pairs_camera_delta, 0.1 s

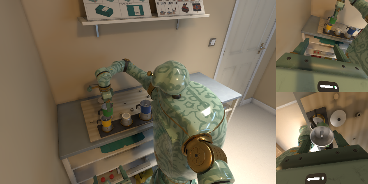R -189 87 964, 0 84 54, -38 -50 78, 73. L -104 295 558, -38 -20 90, 91 -23 34, 82. Base. Camera 1637, 0 -85 -53

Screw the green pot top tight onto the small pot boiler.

R: position x=+6 y=+5 z=-8 rotation rx=-0.6 ry=-1.4 rz=-1.2 grip=-10 | L: position x=+0 y=+0 z=+0 | base forward=+0 left=+0 turn_left=+0.0
